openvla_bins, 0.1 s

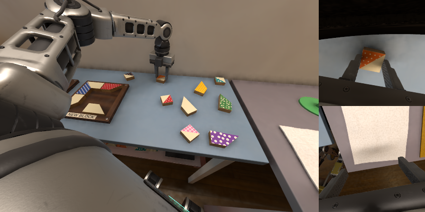R 508 71 105, 0 67 74, 99 8 -7, 110. L 13 -162 577, 0 66 75, 91 30 -27, 45. Base. Head 32 48. Camera 349, 0 -67 -74

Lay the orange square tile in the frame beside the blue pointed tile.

128 128 128 128 128 128 255 128 128 128 128 128 128 22 128 128 128 128 128
